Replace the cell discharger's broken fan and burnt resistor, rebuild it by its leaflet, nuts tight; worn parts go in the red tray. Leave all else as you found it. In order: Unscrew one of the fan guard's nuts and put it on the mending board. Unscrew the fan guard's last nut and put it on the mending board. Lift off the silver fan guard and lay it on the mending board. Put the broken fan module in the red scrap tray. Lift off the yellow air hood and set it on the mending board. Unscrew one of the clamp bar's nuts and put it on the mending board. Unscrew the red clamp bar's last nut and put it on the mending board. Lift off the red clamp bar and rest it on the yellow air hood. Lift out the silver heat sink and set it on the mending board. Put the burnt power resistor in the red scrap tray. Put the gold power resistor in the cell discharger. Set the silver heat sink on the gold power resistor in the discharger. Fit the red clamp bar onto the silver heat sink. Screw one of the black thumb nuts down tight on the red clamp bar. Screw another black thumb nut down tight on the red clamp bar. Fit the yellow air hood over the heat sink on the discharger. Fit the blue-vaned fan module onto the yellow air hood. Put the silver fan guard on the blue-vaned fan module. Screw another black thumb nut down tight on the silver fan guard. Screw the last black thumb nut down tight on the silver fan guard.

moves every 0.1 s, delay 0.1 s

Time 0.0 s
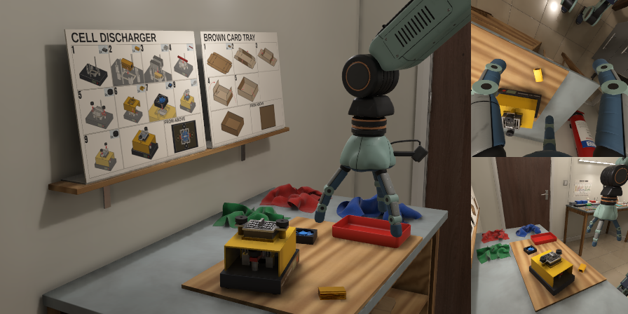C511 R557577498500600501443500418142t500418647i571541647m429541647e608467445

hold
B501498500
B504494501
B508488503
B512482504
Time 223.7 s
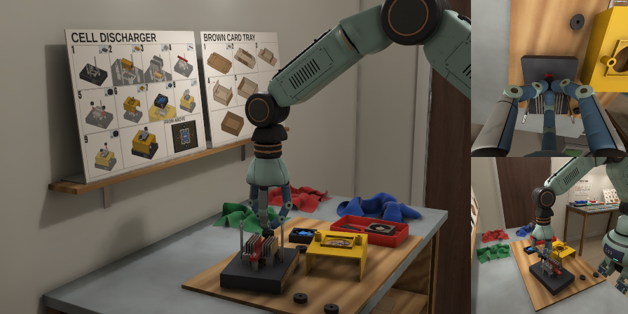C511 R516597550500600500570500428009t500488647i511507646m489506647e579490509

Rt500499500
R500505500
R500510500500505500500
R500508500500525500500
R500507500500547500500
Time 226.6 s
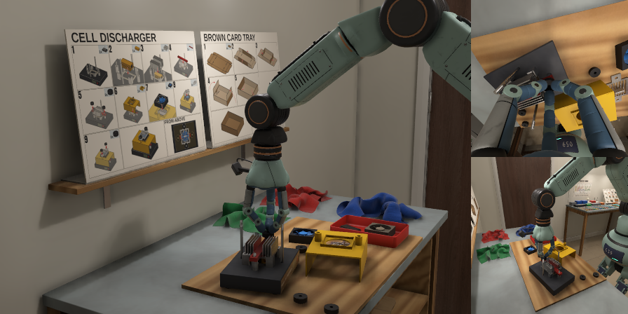C511 R516598550500600500598500519009t500487647i510506646m489507647e578491509

R501502499500536500500i502506502
R500498499500511500500m497502502
R500497499500478500500
R500498500500453500500i501499500m499501501
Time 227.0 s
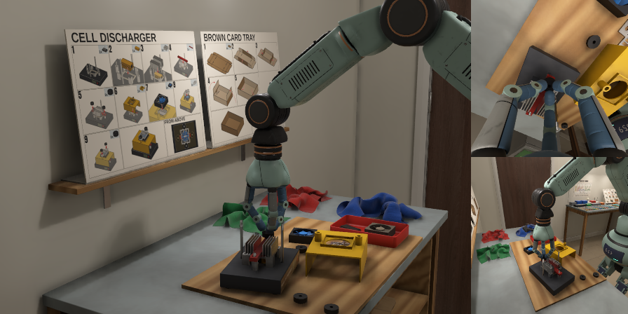C511 R516597550500600500596500471013t500487647i511511648m487508648e579490509

R500499500500442500500i500496499m502499499
R500500500499440500500i500495498
R500500500499440500500m502498498
R500500501500440501500
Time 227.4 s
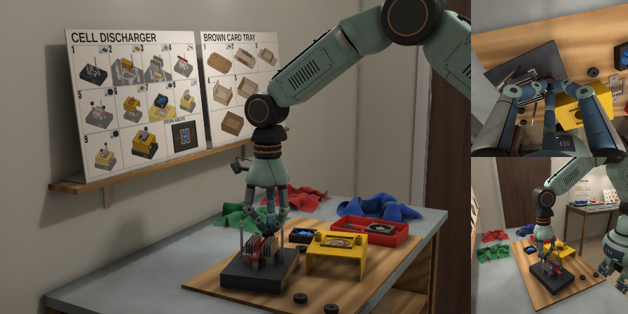C511 R516597550500600500585500553011t500487647i512507647m488508647e579490509

R500500500500439501500
R500500500500439500500
R500500500499440500500
R500501500499440500500
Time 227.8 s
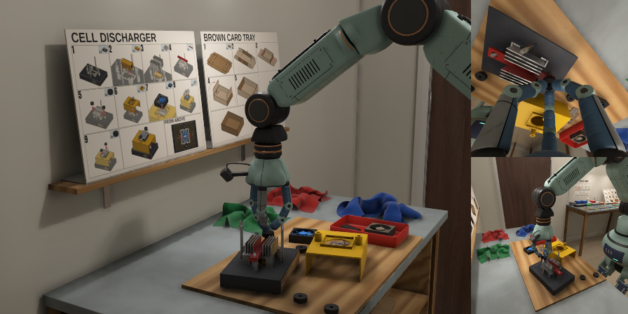C511 R516597550500600500511500599010t500487647i511506646m489506646e579490509

R500501500500441501500
R500500500500440501500
R500500500500441500500
R500500500500440500500
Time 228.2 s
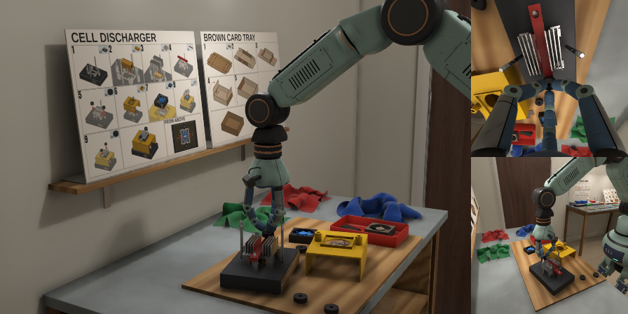C511 R516597550500600500438500578010t500487647i511506646m489506646e579490508

R500500500500439500500
R500500500500440500500
R500500500499441500500
R500500500499440500500
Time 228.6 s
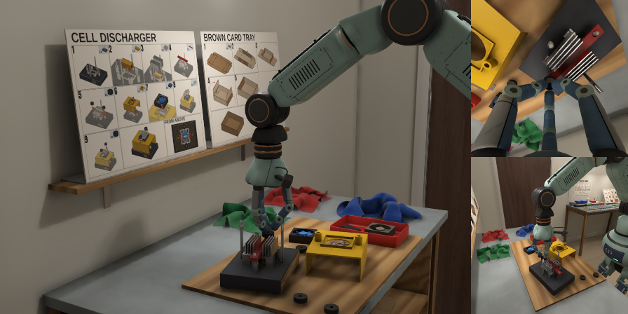C511 R516597550500600500400500490010t500487647i511506646m489506646e579490509

R500500500500439500500
R500500500500441501500
R500500500500441501500
R501500500500441500500
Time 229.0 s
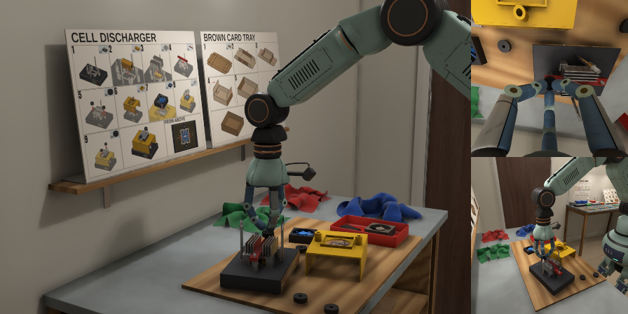C511 R516597550500600500446499416010t500487647i511506646m489506646e579490509

R500500500500440500500
R500500500500441500500
R500500500500440501500
R500501500500443501500
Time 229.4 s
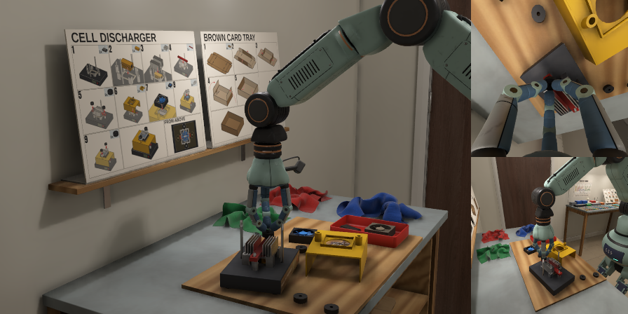C511 R516597550500600500531500405010t500487647i511506646m489506646e579490509

R500506500500464500500
R500510500
R500507500500498500500
Ri500500501
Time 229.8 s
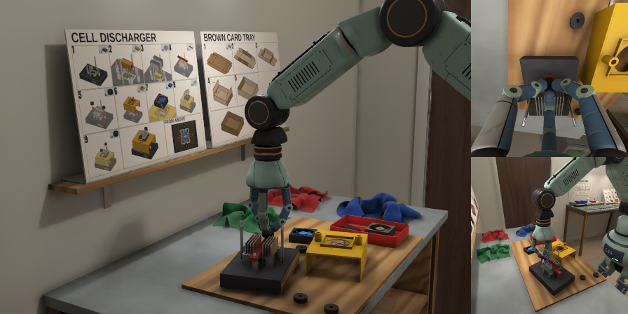C511 R516598550500600500568500427010t500487647i511506646m489506646e578491509

Rm500501501
hold
R500507500500505500500i500501502m500501502
R500507500500525500500
R499507500500548500500m500502502
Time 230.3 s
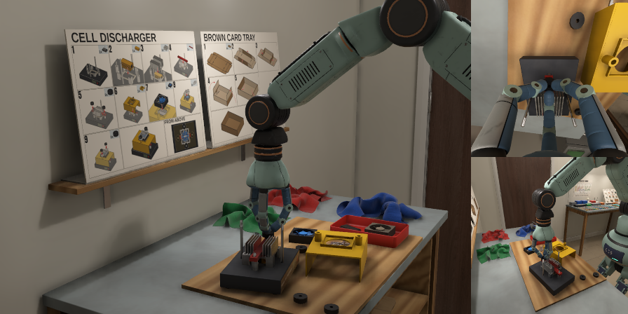C511 R516598550500600500567500426009t500487647i511506646m489506646e578490509

R499508501500559499500
R500508501500561499500
R500508500500561499500i500502501
R500508500500562499500m498501501
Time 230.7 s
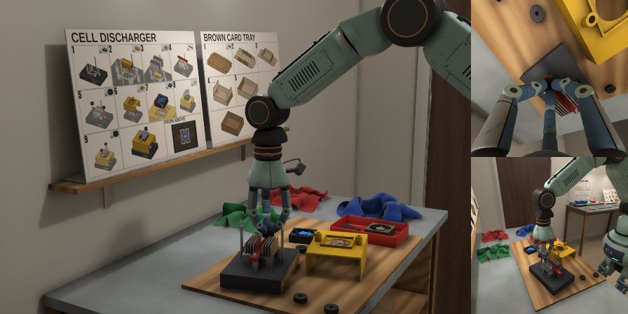C511 R516598550500600500485500401009t500487647i512505647m490507646e578491509

R500508500500561499500i500503501
R500508501500561499500
R500508501500561499500m498501502
R500508501500561499500i499503502
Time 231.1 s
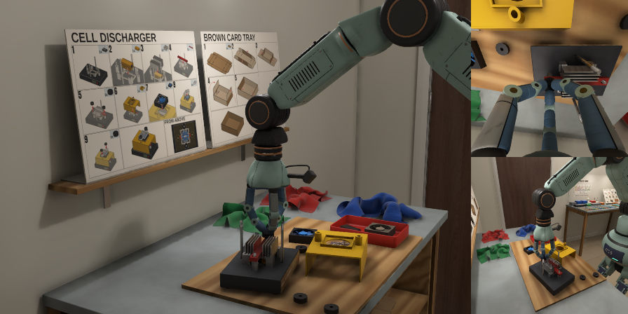C511 R516598549500600500419500441009t500487647i512505646m490507646e578491509

R500508501500561499500i499504502m497501502
R500508501500562499500
R500508501500561499500
R500508501500561499500i499505502m497502502
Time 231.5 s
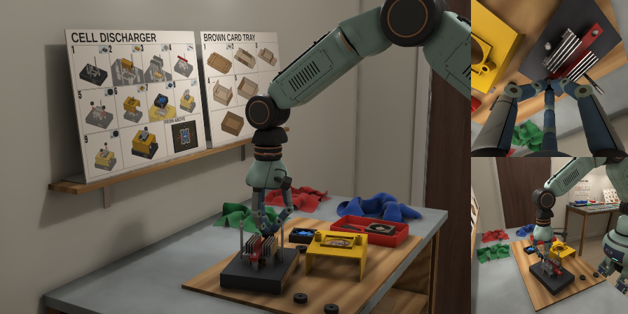C511 R516598549499600500407499536009t500487647i511505646m490506646e578491509

R501508501500562499500
R501508501500561499500i500506502m497502502
R501508501500562498500m497503502
R501508500500562498500i500507501
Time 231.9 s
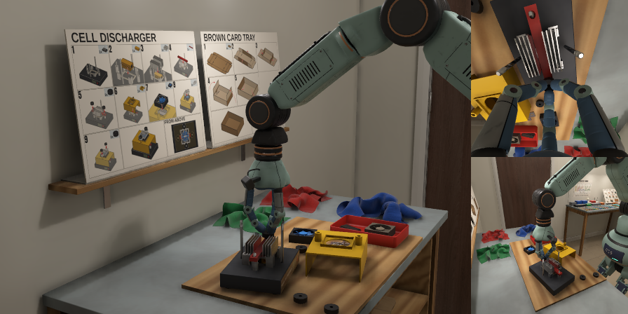C511 R516598550499600500460499591008t500487647i511504647m489505646e578490509

R501508500500562499500m497503502
R501508500499562500500i501508502
R501508500499561500500m496503502
R501508500500562499500m496503503
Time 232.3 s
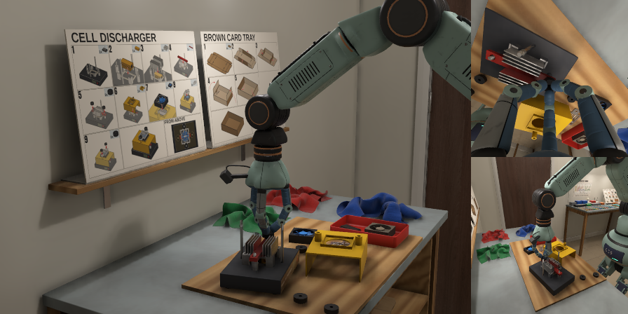C511 R516598550499600500556500583009t500487646i510506646m489506646e578491509

R501508500500561499500i502506502
R501508500499561499500i503506502
R501508500499561499500
R501507500500557499500
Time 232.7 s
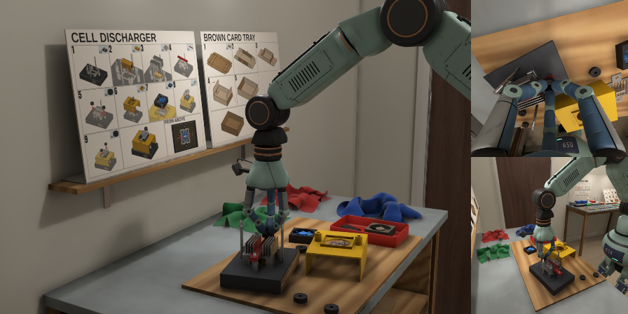C511 R516598550500600500600500507009t500487646i510507646m490507646e578491509

R501502500500536499500i503506503m495502503
R500497500500509500500i503505503
R500497500500478500500
R500498500500454500500i500497499m498501500
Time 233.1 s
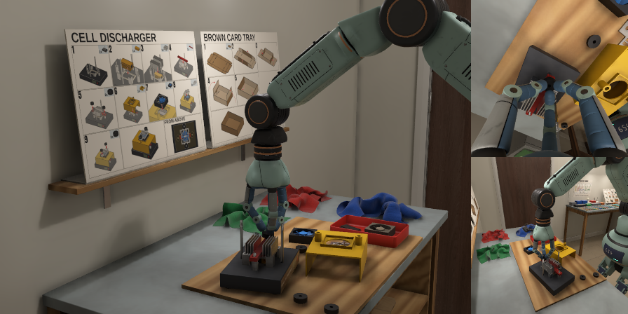C511 R516597550500600500595500468014t500487646i512511648m487508648e579490509

R500500500500443500500i499495498m502499498
R500500500500441501500m503498498
R500500500499440501500
R500500500500441500500m502499499
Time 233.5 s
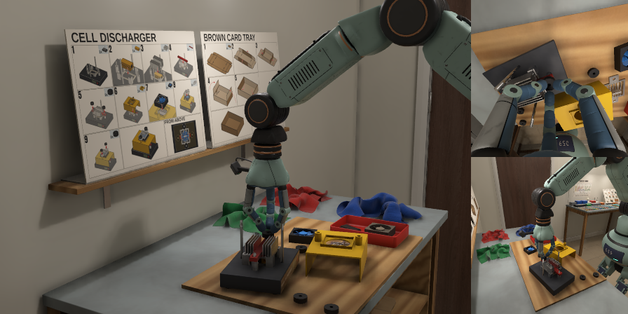C511 R516597550500600500585500552012t500487647i512507647m487507647e579490509

R500501500500439500500
R500500500499440501500
R500500500499441501500
R500500500500440500500
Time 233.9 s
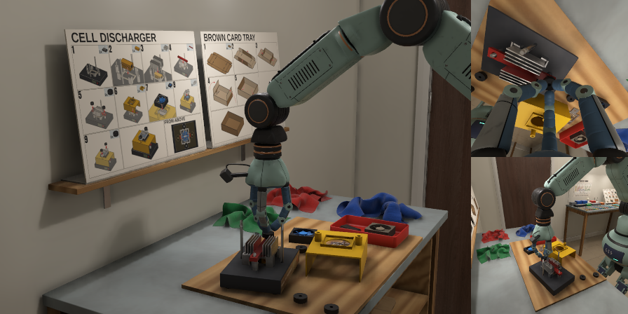C511 R516597550500600500512500599011t500487647i512507647m488507647e579490509

R500500500500440500500
R500500500500440500500
R500500500500440501500
R500500500499439501500
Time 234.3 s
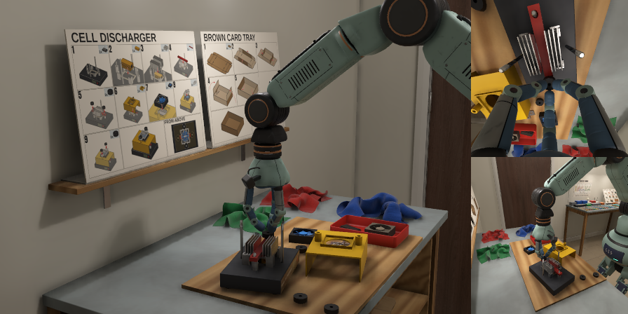C511 R516597550500600500439500579011t500487647i512507647m488507647e579490509

R500500500500439500500
R500501500500440500500
R500500500500439500500
R500500501500440500500
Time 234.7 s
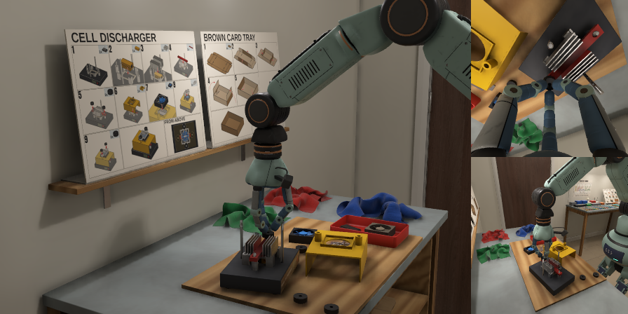C511 R516597550500600500401500489011t500487647i512507647m488507647e579490509

R500500500500440500500
R500500500500440500500
R500500500500440501500
R500500500499440501500
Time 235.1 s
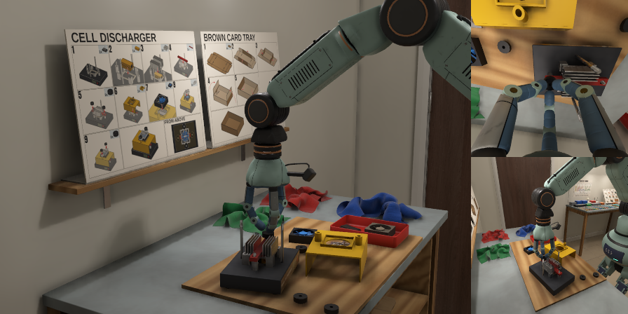C511 R516597550500600500437500422011t500487647i512507647m488507647e579490509

R500500500500439500500
R500500500500440500500
R500500500500441500500
R501501500500443500500
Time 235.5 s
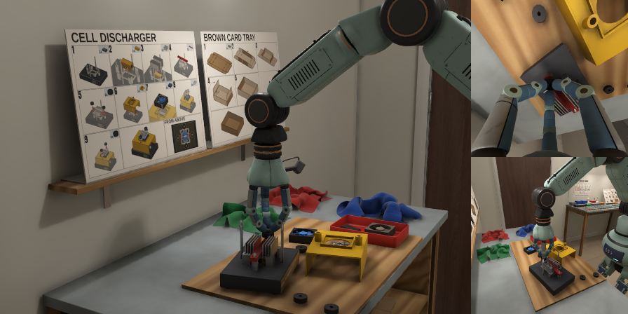C511 R516597550500600500533500405011t500487647i512507647m488507647e579490509

R500506500500466500500
R500510500500487501500
R500508500
hold
